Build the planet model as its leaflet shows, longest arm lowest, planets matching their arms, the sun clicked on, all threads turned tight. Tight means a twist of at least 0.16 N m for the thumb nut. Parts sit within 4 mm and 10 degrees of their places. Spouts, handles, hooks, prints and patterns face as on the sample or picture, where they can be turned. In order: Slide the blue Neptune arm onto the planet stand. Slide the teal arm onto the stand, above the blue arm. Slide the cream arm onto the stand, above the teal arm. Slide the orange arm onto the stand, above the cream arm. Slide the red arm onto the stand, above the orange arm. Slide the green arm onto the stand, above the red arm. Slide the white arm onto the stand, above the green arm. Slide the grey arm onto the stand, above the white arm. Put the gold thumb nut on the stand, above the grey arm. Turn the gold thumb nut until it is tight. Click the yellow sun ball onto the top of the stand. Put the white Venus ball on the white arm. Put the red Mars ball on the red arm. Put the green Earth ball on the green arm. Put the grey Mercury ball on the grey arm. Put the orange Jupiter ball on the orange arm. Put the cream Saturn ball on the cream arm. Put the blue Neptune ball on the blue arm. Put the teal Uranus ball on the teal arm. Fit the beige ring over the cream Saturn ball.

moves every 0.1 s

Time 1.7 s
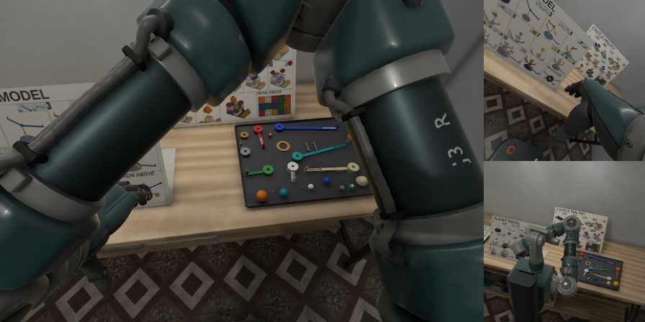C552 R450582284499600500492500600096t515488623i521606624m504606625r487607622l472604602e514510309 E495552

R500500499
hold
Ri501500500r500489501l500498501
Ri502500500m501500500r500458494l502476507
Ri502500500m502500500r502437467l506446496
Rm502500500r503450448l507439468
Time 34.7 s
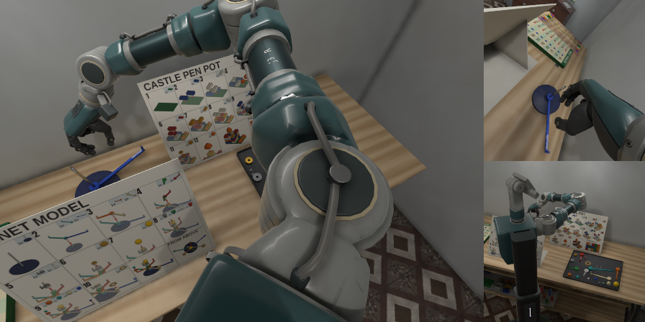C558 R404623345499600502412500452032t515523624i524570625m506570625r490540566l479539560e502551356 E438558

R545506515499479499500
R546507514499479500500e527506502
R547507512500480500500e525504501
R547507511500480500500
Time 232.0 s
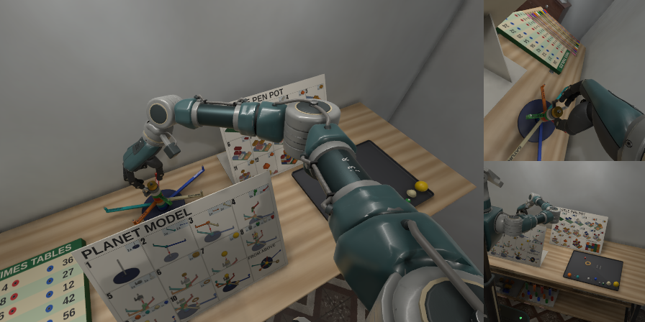C550 R431631348500600500408500460034t515522625i524571626m506571626r490540566l479540560e529573334 E476550

hold
hold
hold
R499504498
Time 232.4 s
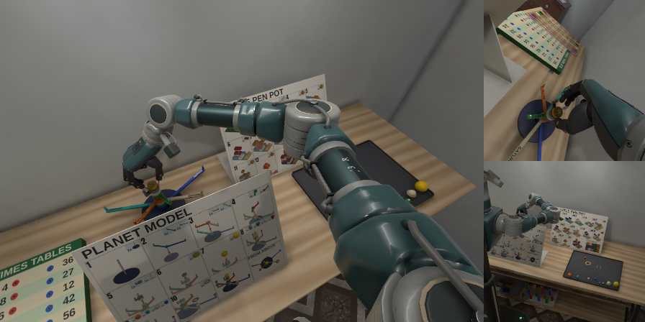C550 R431631348500600500408500460033t515523625i524570625m506571626r490540566l479540560e529573334 E476550

R498508498
R497510498
R496508497
R494506496i500504501
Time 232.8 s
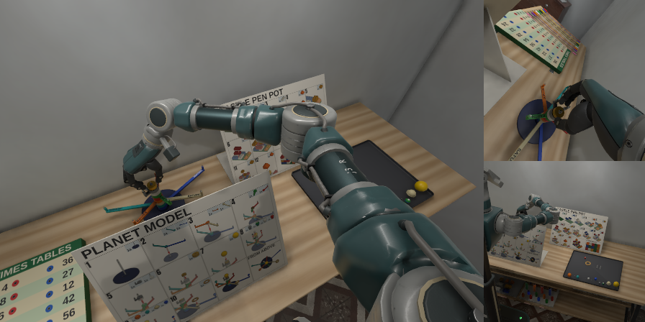C550 R430634348499600500408500460030t515523625i523564624m506571626r490540566l479540560e528575334 E476550

R493504494i501507502
R494504490i501510503
R496503486i501514503
R494503484i502518504
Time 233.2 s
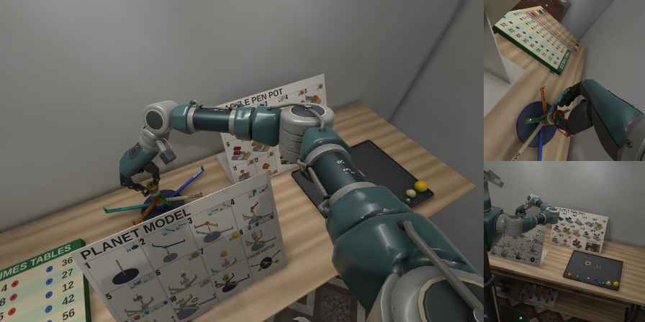C550 R429634346499600501408500460027t515523625i522559623m506571626r490540566l479540560e527575334 E476550

R491504484i503521504
R487504486i503524504
R485505491i504528504
R486505499i502512501
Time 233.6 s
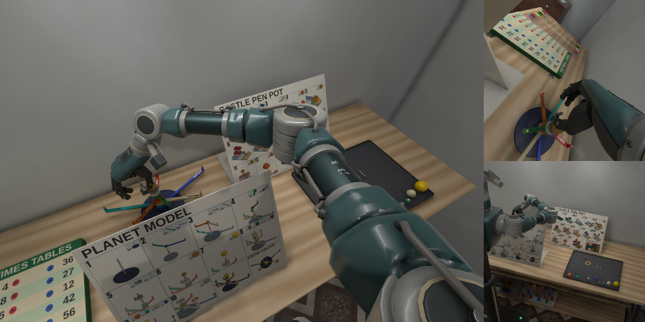C550 R424633343500600500408500460040t517521625i525582626m506571626r490540566l479540560e524575334 E476550

R490505507i499493499
R495505511t498502499i499489499
R499505512i499492499
R504504511t496499500
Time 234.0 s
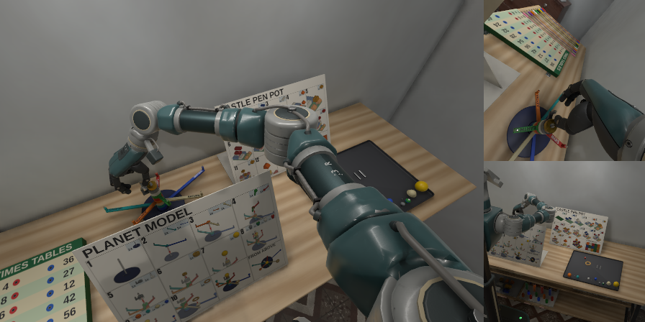C550 R422634347500600500408500460029t517527623i524572625m506571626r490540566l479540560e520576333 E476550

R507503510i500498500e502498501
R506499509t496495501e502497501
R505495507t498493501
R515492500t498494501
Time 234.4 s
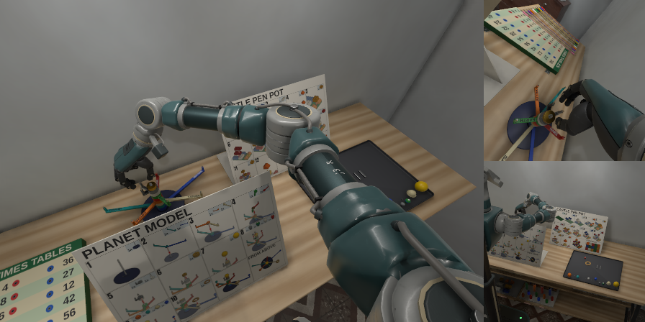C550 R425633350500600500408500460033t513523624i524570625m506571626r490540566l479540560e521575333 E476550

R526490494t501498501
R523493493t502501500
R510497496
hold
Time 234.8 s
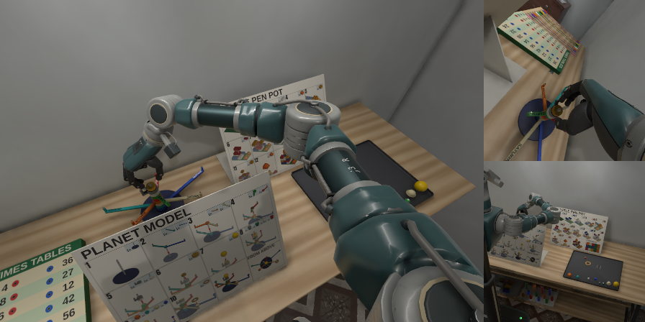C550 R431631348500600500408500460033t515523624i524570625m506571626r490540566l479540560e529574334 E476550

hold
hold
hold
hold
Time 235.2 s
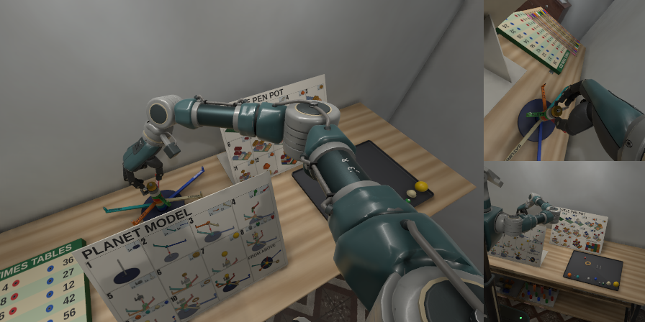C550 R431631348500600500408500460033t515523624i524570625m506571626r490540566l479540560e529574334 E476550

hold
R495500502
R491501505
R491504507
